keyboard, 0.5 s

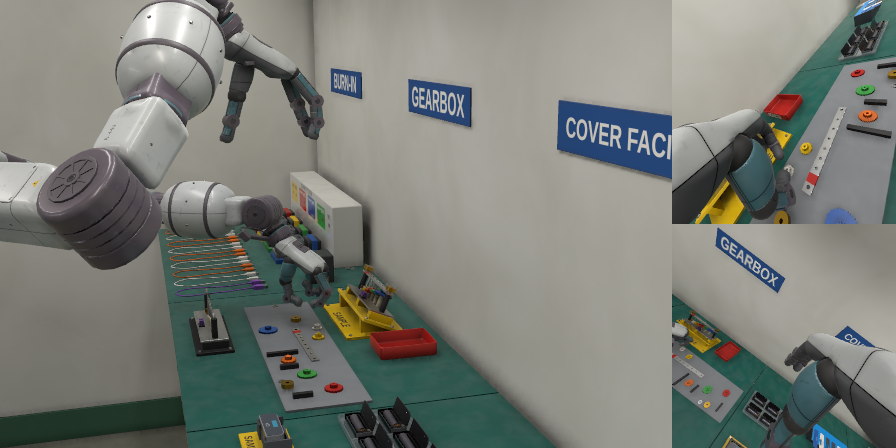R -115 153 1408, 0 100 0, 94 0 34, 119, tips 21 -14 152, 30 130 154, 6 130 155. L -84 628 1905, 2 100 -5, -93 3 37, 9, tips 24 -37 133, 26 -78 135, 8 -54 92. Base. Camera 691, -1 22 98, 100 2 0

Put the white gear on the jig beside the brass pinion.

L> d20 f2 w2 q3
